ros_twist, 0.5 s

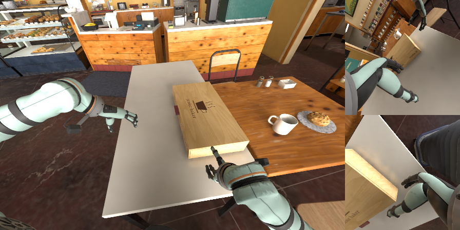R 406 -21 907, 84 44 -32, -34 -3 -94, 70, tips 12 -2 105, 18 80 106, 4 81 105. L 401 310 989, 9 8 -99, -59 81 1, 70, tips 13 2 105, 18 -81 105, 3 -80 105. Base. Head 17 36. Camera 155 28 1348, 68 24 -69, 29 -95 -4

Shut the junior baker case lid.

right_twist: {linear: {x: -0.017, y: -0.043, z: 0.060}, angular: {x: 0.18, y: 0.18, z: 0.02}}
right_gripper: {position: 0.070}
right_thumb: {thumb_x: 0.000, thumb_y: 0.000, thumb_z: 0.000}
right_index: {index_x: 0.000, index_y: 0.000, index_z: 0.000}
right_middle: {middle_x: 0.000, middle_y: 0.000, middle_z: 0.000}
left_twist: {linear: {x: 0.000, y: 0.000, z: 0.000}, angular: {x: 0.00, y: 0.00, z: 0.00}}
left_gripper: {position: 0.070}
left_thumb: {thumb_x: 0.000, thumb_y: 0.000, thumb_z: 0.000}
left_index: {index_x: 0.000, index_y: 0.000, index_z: 0.000}
left_middle: {middle_x: 0.000, middle_y: 0.000, middle_z: 0.000}
cmd_vel: {linear: {x: 0.000, y: 0.000}, angular: {z: 0.000}}
head: {pan: 0.00, tilt: 0.00}
